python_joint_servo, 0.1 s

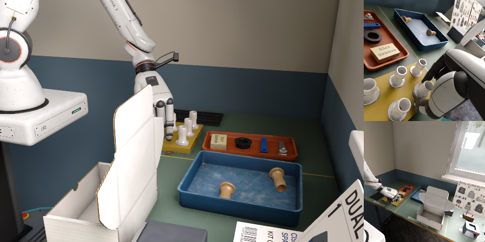R joints -38 18 133 -76 52 134, 484 150 39, 11 5 -99, 57 -82 2, 25, tips 21 34 176, 22 97 178, 9 64 89, -14 60 79, -31 59 72. Torso joints 449. Base. Camera 866 -813 478, -30 88 -36, 95 33 0
arm.servo_j([-0.660, 0.317, 2.317, -1.333, 0.906, 2.339])
arm.gripper.move(0.025)
arm.move_thumb(0.021, 0.034, 0.176)
arm.move_index(0.022, 0.097, 0.178)
arm.move_middle(0.009, 0.064, 0.089)
arm.move_ring(-0.014, 0.060, 0.079)
arm.move_little(-0.031, 0.059, 0.072)
torso.move(0.449)
base.move(0.000, 0.000, 0.000)

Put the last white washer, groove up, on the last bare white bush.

arm.servo_j([-0.665, 0.320, 2.317, -1.338, 0.913, 2.344])
arm.gripper.move(0.030)
arm.move_thumb(0.021, 0.029, 0.177)
arm.move_index(0.022, 0.098, 0.178)
arm.move_ring(-0.015, 0.060, 0.079)
arm.move_little(-0.030, 0.059, 0.073)
